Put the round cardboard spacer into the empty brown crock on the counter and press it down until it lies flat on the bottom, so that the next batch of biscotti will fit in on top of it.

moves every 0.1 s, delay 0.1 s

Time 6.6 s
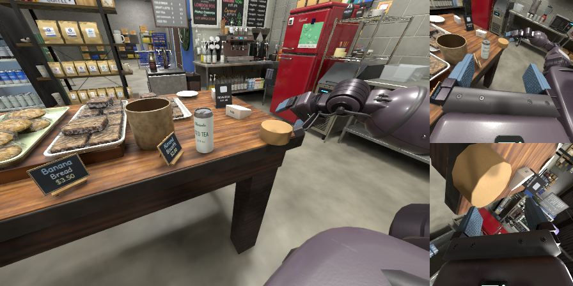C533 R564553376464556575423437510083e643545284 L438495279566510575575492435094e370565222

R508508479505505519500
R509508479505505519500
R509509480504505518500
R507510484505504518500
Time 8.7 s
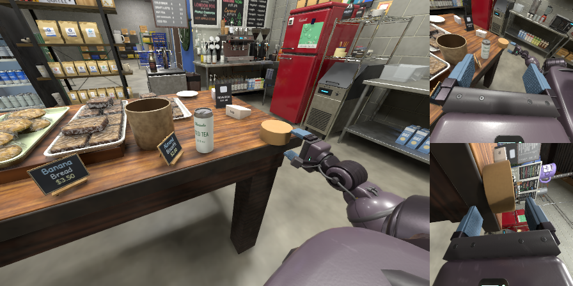C533 R568572368459500591500400500083e615604250 L438495279566510575575492435094e370565222

R493499514
R495500512
R496500508
R498500505
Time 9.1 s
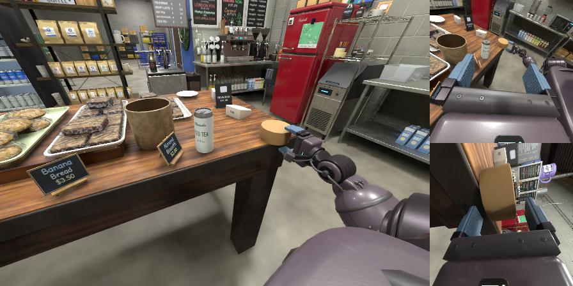C533 R565572373459500591500400500083e612607258 L438495279566510575575492435094e370565222

hold
R500500500
hold
R500500500500500500469
hold
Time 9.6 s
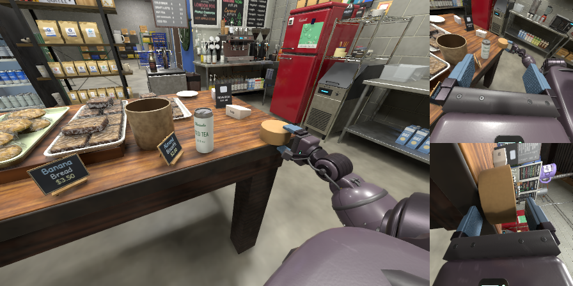C533 R564572375459500591500400500083e611608259 L438495279566510575575492435094e370565222

R500500501
hold
hold
hold
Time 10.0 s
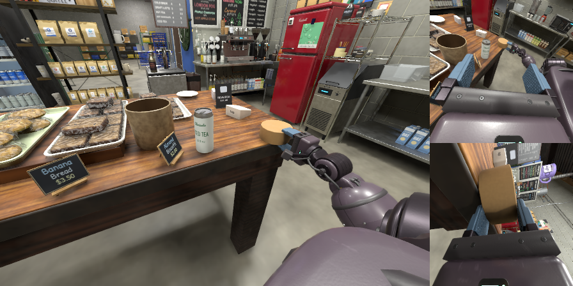C533 R564572375459500591500400500054e611608259 L438495279566510575575492435094e370565222

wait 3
R497495500499500500500 L500503504
R493489500497501500500 L500507508499499501500
R484477502494503499500 L499514517498497501500
R476467503492504499500 L499519523498496502500
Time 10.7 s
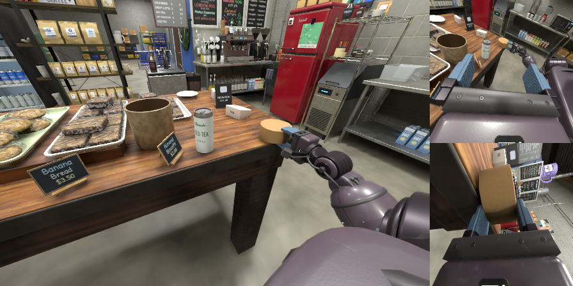C533 R563570375459502591500400502053e610609262 L438496281565510575576493435094e370566223

R472460504491505499500 L499522527497496502500
R471459504490505499500 L500523527497495502500
R470458503489505498500 L500523527497495503500
R468461503489505498500 L499523527497495503500
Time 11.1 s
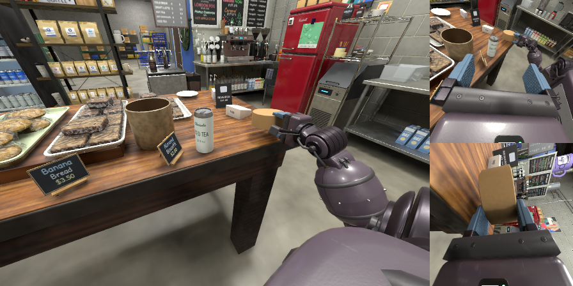C533 R552555376465514593499401514053e602611284 L438504291560515578580492440094e372569224

R464467504489506498500 L498523527496494503500
R459474504489506498500 L499523527496493503500
R455478504489505498500e478458567 L499522527496493503500
R453481504489505499500e488444562 L499523527496494503500
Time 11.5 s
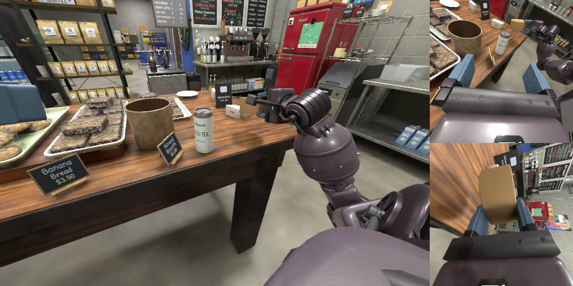C533 R537541378473529592498405530053e594599316 L437514303553522582585493448094e374571226

R453482504489505499500e494431557 L499523527496494503500
R453482504490505498500e491425551 L499523527496493503500
R454483504490505498500e482428543 L498521526496493503500
R456484504489505499500e475436536 L499520525496494503500
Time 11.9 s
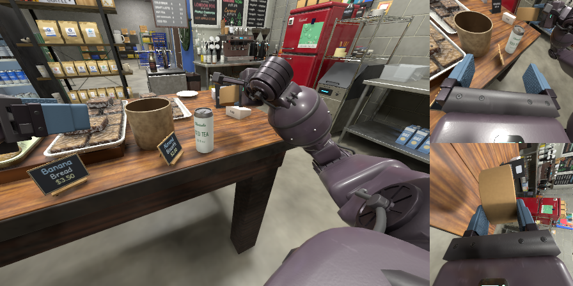C533 R517533379480543588499410544053e589572340 L437523314544528585590493456094e376572230

R457485504489504499500e465448530 L499520524496494503500
R456485504489504499500e454463526 L499521524496494503500
R455484504490504499500e454463521 L498521524496494503500
R454483503490503499500e461453516 L498521524496494503500
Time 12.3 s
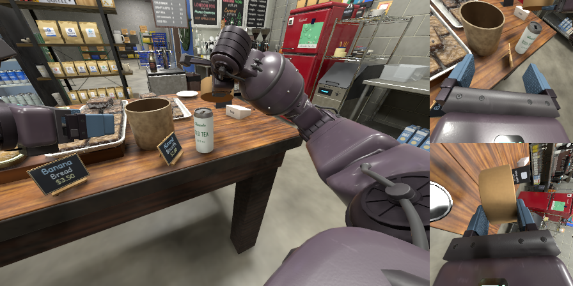C533 R500527381489556582501418557053e575550354 L436532325535535587593495464094e379573234

R456482503490504499500e465447512 L499520524496494503500
R454483503489504500500e461449508 L499521526496494503500
R451484503489504500500e457454504 L498522527496494503500
R450486500489504499500e453458500 L499522526497494504500
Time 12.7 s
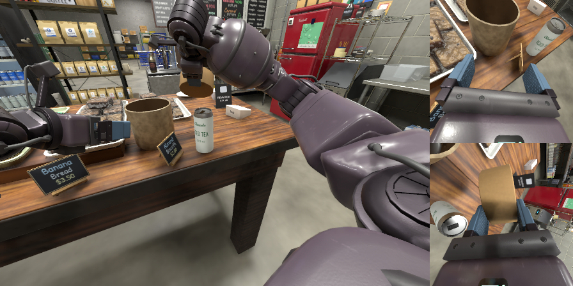C533 R481519382495567574503426568053e559530359 L435541335526542587596497473094e383574240

R450489495489504499500e451464497 L500518521497494503500
R448496490488504499500e450469494 L500512514498496502500
R448501486488505499500e450475492 L499507508499498501500
R450502484488505499500e450479489
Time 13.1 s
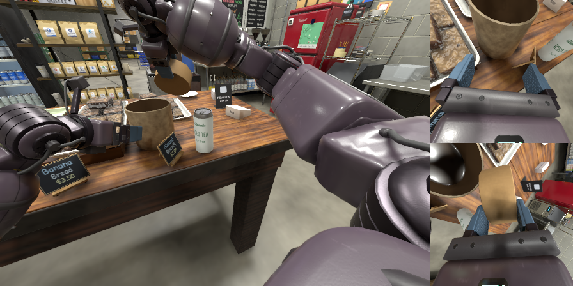C533 R460515381502578562507438578053e539514358 L435549345518546587598500480094e387575244

R457501485490504500500e458482488
R471500490494502500500e473485490
R485501495497501500500e486492494
Re495497498
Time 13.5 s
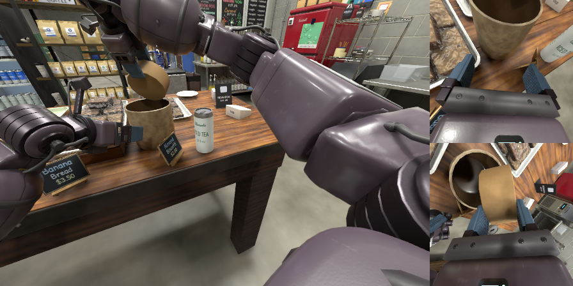C533 R444515375507586551512449585053e522506354 L435549345517547587598500481094e387575245

R498501500
hold
hold
hold
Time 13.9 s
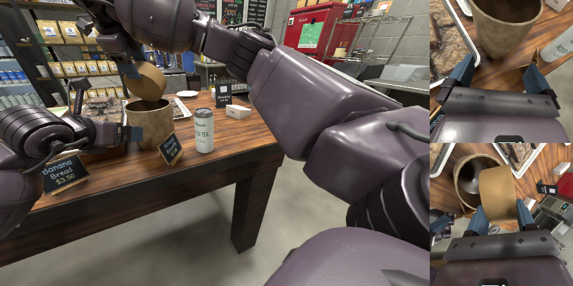C533 R442515375507586550512450586053e521505353 L435549345517547587598500481094e387575244

R500500500
Re503493499
Re506484497
Re508478495
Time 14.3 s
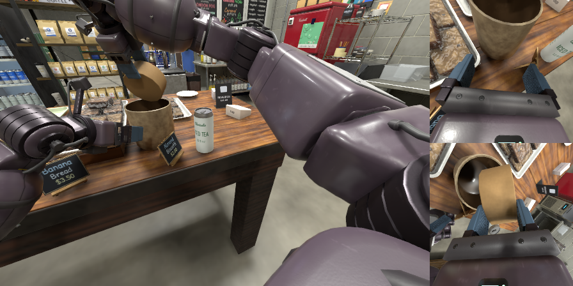C533 R442515375507586550512450586053e521504353 L435549345517547587598500481094e387575244

Re507476493
Re506477493
Re506477492
Re505479492
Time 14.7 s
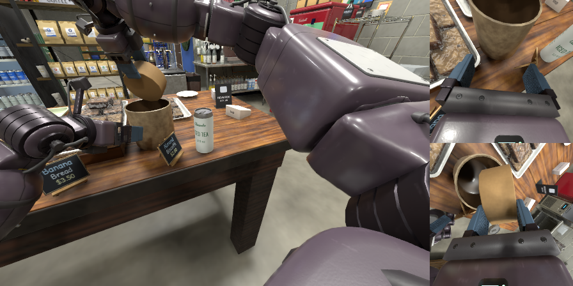C533 R442515375507586550512449585053e524495350 L435549345517547587598500481094e387575245

Re505479491
Re503480491
hold
hold
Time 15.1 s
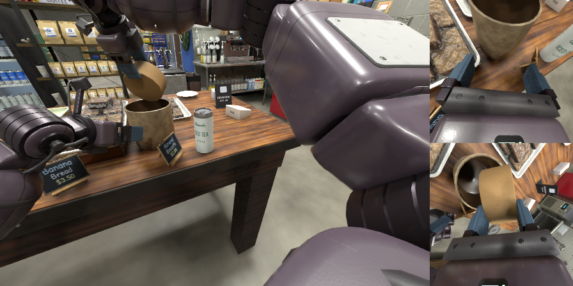C533 R442515375507586550512449585053e525486347 L435549345517547587598500481094e387575245

hold
hold
hold
R498504499499500501494 L500501501500500500494
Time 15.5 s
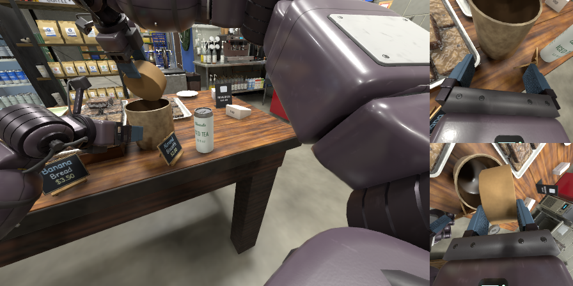C533 R442515375507586550512449585053e525485346 L435549345517547587598500481094e387575245

R497510498498500501500
R496517496497500500494 L500500502
R495522495496500500500 L500498502
R496525497495500501500 L500498503
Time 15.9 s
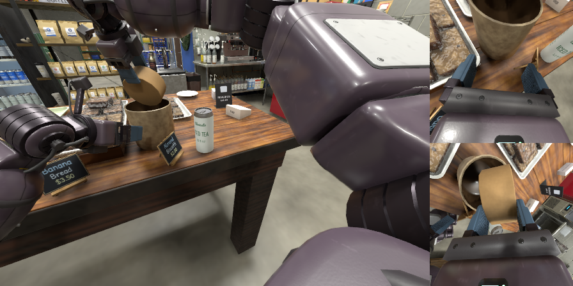C533 R441520373507588547512452587053e525487347 L435549345517547587598500481088e387575245

R499526501495500501500 L500499504
R501525503495500501500 L500500504
R501526502496500501500 L500500504
R500527502495500501500e502509504 L499499504
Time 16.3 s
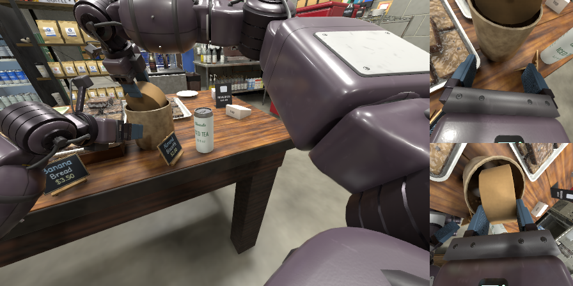C533 R440531374506591541513459590052e525492349 L435548347517547587598500481088e388574246

R501528503495499501500e501511505 L500499504
R501528504494500501500e501515506 L500499503
R501530505493500501500e501516506 L500500503
R500526505493500501500e500514505 L500499504
